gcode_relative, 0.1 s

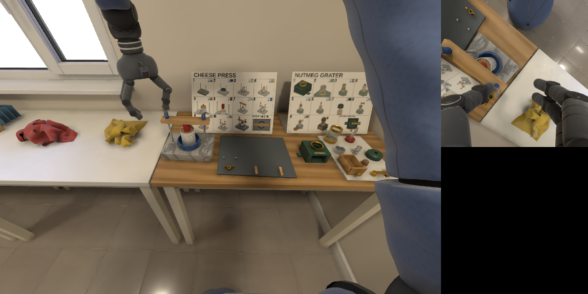R 680 181 1060, 0 0 -100, -45 90 0, 76, tips 0 -52 177, 15 47 178, -15 47 178. Base. Head -6 42. Camera 139 -11 1348, 73 -8 -68, -11 -99 0

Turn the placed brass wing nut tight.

G91 G1 X4.2 Y8.1 Z0.1 A0.0 B0.0 C0.0 S72.6
M100 (thumb) 0.0 1.4 -1.1
